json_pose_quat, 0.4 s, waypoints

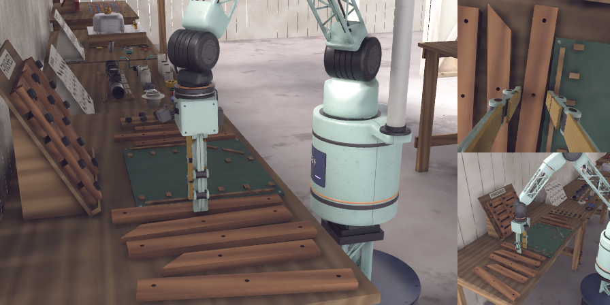R 622 480 43, 0 0 -100, -2 -100 0, 60. Base. Camera 857 1799 613, -22 -92 -33, -97 23 -1
{"arm": {"position": [0.622, 0.480, 0.043], "rotation": [0.001, 1.000, -0.012, 0.001], "gripper": 0.060}, "base": [0.000, 0.000, 0.000]}

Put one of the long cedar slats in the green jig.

{"arm": {"position": [0.622, 0.480, 0.033]}}
